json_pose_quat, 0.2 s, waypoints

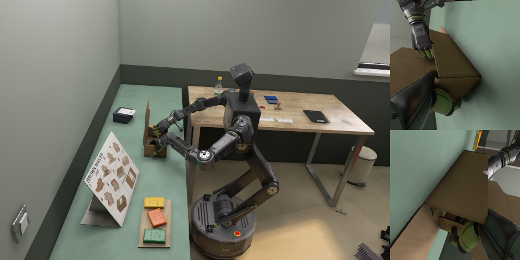R 581 -97 44, 85 -15 -50, 17 98 -1, 0, tips 17 34 108, 20 48 106, 6 48 67, -10 43 56, -22 42 51. L 560 119 21, 55 9 -83, -6 100 7, 15, tips 14 -31 124, 20 -62 124, 4 -61 125, -12 -58 122, -28 -60 109. Base. Camera 459 1694 1130, -8 -86 -50, -99 4 9
{"right": {"position": [0.581, -0.097, 0.044], "rotation": [0.499, 0.073, 0.862, -0.047], "gripper": 0.000, "thumb": [0.017, 0.034, 0.108], "index": [0.020, 0.048, 0.106], "middle": [0.006, 0.048, 0.067], "ring": [-0.010, 0.043, 0.056], "little": [-0.022, 0.042, 0.051]}, "left": {"position": [0.560, 0.119, 0.021], "rotation": [0.289, -0.017, 0.956, 0.042], "gripper": 0.015, "thumb": [0.014, -0.031, 0.124], "index": [0.020, -0.062, 0.124], "middle": [0.004, -0.061, 0.125], "ring": [-0.012, -0.058, 0.122], "little": [-0.028, -0.060, 0.109]}, "base": [0.000, 0.000, 0.000]}

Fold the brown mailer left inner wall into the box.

{"right": {"position": [0.579, -0.095, 0.036], "rotation": [0.513, 0.074, 0.854, -0.044], "thumb": [0.020, 0.051, 0.097], "index": [0.023, 0.037, 0.097], "middle": [0.006, 0.048, 0.066], "ring": [-0.010, 0.042, 0.056], "little": [-0.021, 0.041, 0.052]}, "left": {"position": [0.560, 0.119, 0.015], "rotation": [0.293, -0.015, 0.955, 0.041], "gripper": 0.000, "thumb": [0.016, -0.040, 0.122], "index": [0.020, -0.059, 0.124], "middle": [0.004, -0.059, 0.124], "ring": [-0.012, -0.056, 0.121]}, "base": [0.000, 0.000, -0.001]}
